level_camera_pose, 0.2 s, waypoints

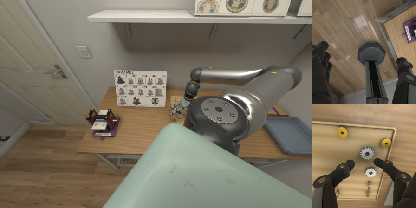R 206 617 471, -3 100 0, -99 -2 -12, 37, tips 0 -28 145, 23 102 129, 0 27 147, -23 103 129. L -550 329 85, 0 100 0, 59 0 81, 126, tips 0 76 145, 23 -74 147, 0 -74 147, -23 -74 147. Base. Head -54 48. Camera 701, 0 75 67, 100 0 0
R551654368497600500401498488037t500500500i500500500m500500500r500500500 L362582271500600500559500581126t500500500i500500500m500500500r500500500 B500500500 E500500

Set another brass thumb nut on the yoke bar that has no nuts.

R561655360498600500401498485037i500499501m500500499 L363582271
